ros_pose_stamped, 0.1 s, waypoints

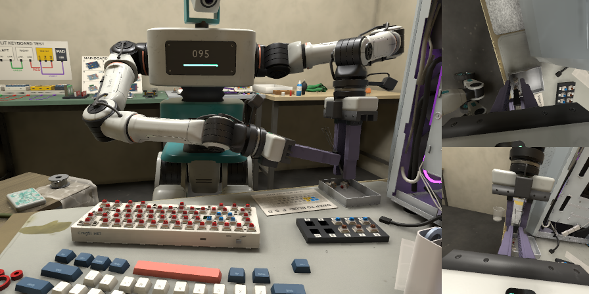R 416 301 73, -10 97 -23, 98 13 11, 14. L 414 336 41, 12 1 -99, 98 15 12, 28. Base. Camera 1025 47 270, -96 2 -27, 1 100 1
right_pose: {position: {x: 0.4158, y: 0.3012, z: 0.0731}, orientation: {x: -0.490, y: -0.613, z: -0.440, w: 0.437}}
right_gripper: {position: 0.0137}
left_pose: {position: {x: 0.4143, y: 0.3363, z: 0.0409}, orientation: {x: 0.652, y: 0.756, z: 0.043, w: 0.041}}
left_gripper: {position: 0.0278}
base: {forward: 0.0000, left: 0.0000, turn_left: 0.000}

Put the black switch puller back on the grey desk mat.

right_pose: {position: {x: 0.4174, y: 0.2961, z: 0.0794}, orientation: {x: -0.490, y: -0.616, z: -0.436, w: 0.437}}
right_gripper: {position: 0.0000}
left_pose: {position: {x: 0.4149, y: 0.3348, z: 0.0504}, orientation: {x: 0.652, y: 0.756, z: 0.043, w: 0.041}}
base: {forward: 0.0000, left: -0.0001, turn_left: 0.000}
